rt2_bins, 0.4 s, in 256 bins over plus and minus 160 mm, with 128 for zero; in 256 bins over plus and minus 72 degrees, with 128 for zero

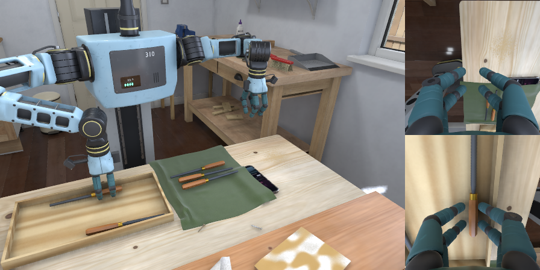R 322 -225 23, -1 0 -100, -98 21 0, 21, tips 19 -20 131, 19 17 130, -19 18 130, -19 -19 131. L 336 343 152, 0 0 -100, 99 -17 0, 22, tips 19 19 131, 19 -19 131, -19 -19 131, -19 19 131. Base. Camera 1027 -365 561, -73 50 -47, 56 83 1

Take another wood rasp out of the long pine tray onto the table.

0 128 128 127 128 128 128 224 128 131 128 128 123 128 128 123 128 128 132 128 128 128 128 128 128 128 203 128 128 128 128 128 128 128 128 128 128 128 128 128 128 128
